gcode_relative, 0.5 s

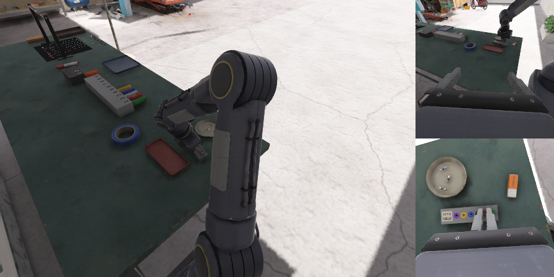R 355 -497 44, -16 -42 -89, -93 36 0, 8. L 420 69 237, 20 -89 -40, -98 -18 -10, 110. Camera 18 -68 630, 40 -58 -70, -82 -57 0

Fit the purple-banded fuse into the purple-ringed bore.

T1 G91 G1 X-15.0 Y5.3 Z5.1 A2.6 B-1.1 C0.0 S8.8
